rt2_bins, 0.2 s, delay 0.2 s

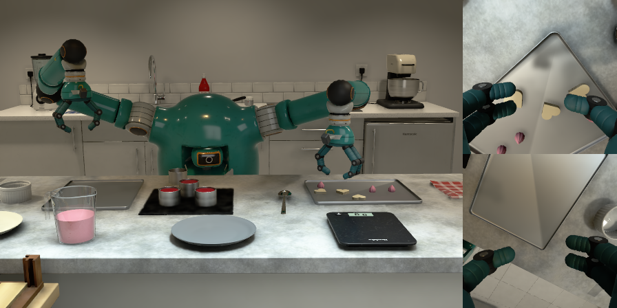R 398 -362 190, 1 1 -100, 57 -82 0, 55, tips 0 -36 135, 12 36 135, -12 36 135. L 525 399 73, 1 -1 -100, -68 -74 0, 51, tips 0 35 131, 12 -33 132, -12 -33 133. Base. Camera 2003 127 448, -98 -2 -21, -2 100 -1

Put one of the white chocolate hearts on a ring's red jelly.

0 128 128 128 128 128 128 144 128 128 128 128 128 128 128 128 128 127 143 113 129 127 125 151 128 128 128 128 128 128 128 128 128 128 128 128
